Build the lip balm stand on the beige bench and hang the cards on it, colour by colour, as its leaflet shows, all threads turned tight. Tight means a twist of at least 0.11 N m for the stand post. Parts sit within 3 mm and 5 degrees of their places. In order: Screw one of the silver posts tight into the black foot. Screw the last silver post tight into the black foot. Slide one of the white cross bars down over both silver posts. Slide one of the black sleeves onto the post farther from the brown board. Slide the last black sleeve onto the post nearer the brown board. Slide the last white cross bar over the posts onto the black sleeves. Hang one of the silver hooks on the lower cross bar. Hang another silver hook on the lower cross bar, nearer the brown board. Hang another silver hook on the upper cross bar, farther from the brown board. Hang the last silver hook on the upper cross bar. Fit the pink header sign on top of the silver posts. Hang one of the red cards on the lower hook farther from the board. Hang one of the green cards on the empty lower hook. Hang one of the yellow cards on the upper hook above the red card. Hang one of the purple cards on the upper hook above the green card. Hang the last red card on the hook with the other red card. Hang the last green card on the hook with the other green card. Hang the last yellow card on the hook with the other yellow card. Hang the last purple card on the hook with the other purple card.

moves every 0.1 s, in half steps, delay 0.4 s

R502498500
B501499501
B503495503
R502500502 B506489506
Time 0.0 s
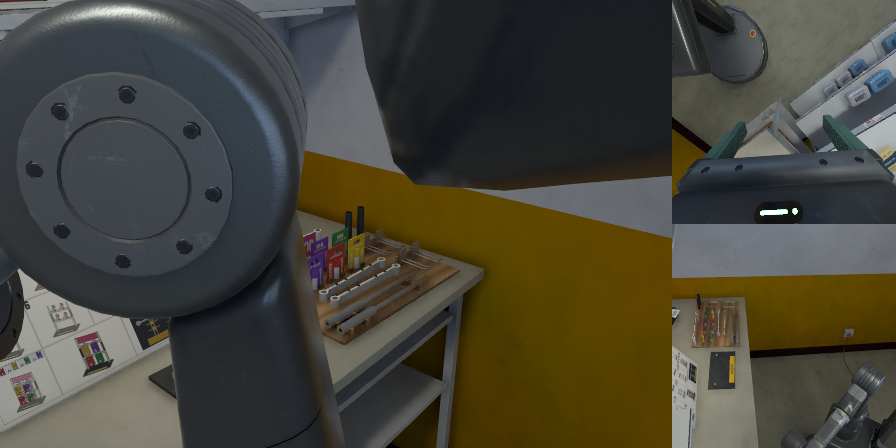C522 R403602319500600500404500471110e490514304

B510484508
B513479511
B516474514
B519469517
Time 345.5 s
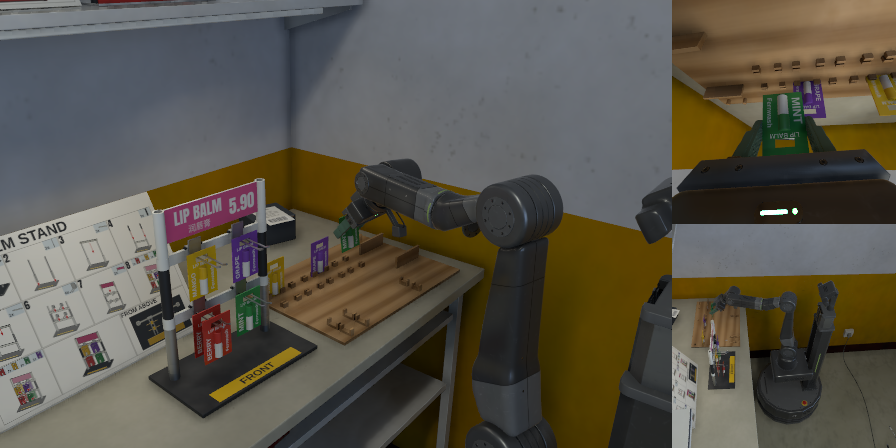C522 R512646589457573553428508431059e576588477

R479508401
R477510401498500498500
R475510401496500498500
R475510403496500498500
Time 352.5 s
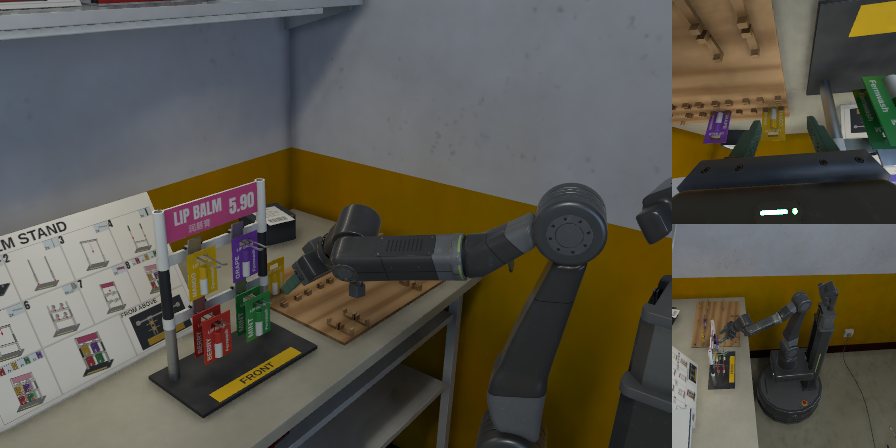C522 R486653540451572549431503427065e590588465

R494496514
R496498504500500502500
hold
hold
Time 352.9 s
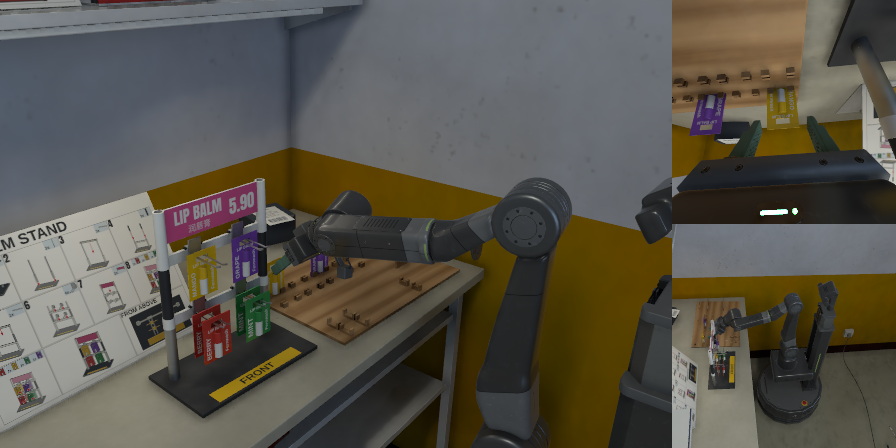C522 R479651556446569548434500425065e579588470

R502498500
hold
hold
hold
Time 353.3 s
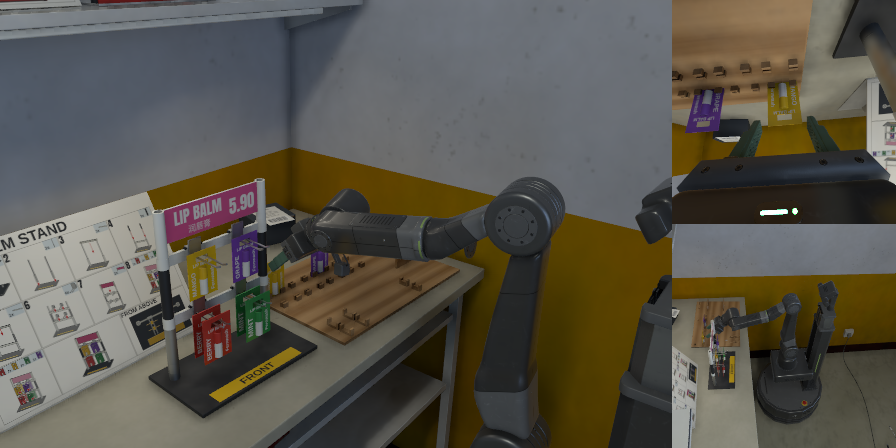C522 R478651558445568548434500425065e577588471

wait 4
R500500498
hold
hold
hold
R496506502
R490516508
R484528513
R479534517
R477536519
R479532519
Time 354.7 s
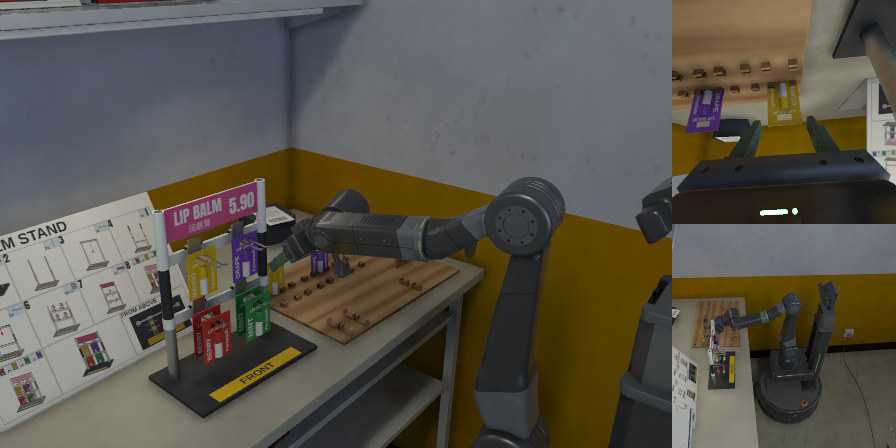C522 R477651558445568548434500425065e577588471

R485526516
R490518510
R496510504
hold
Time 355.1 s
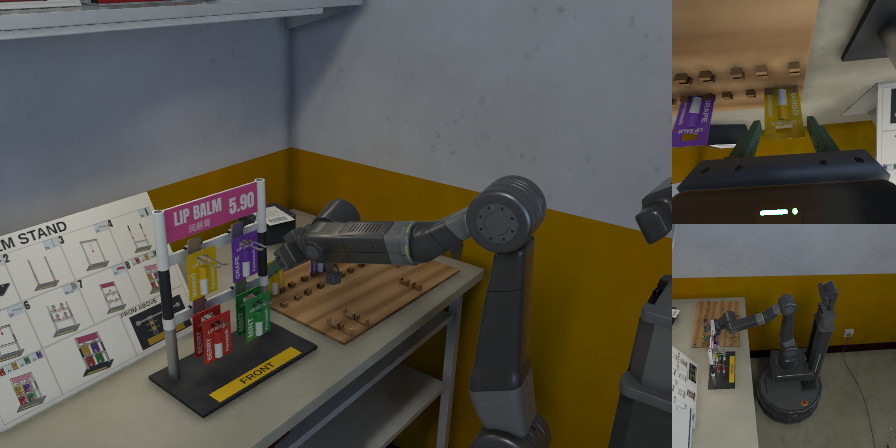C522 R473658562445568548434500425065e570589475

hold
R500498500502500500496
hold
hold
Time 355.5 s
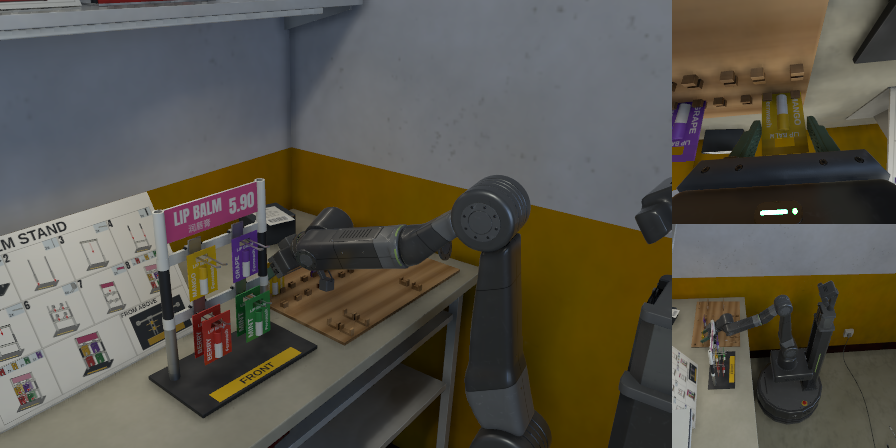C522 R470663564445568548434500425065e566589478

R502498498
R502498498500500500496
hold
hold
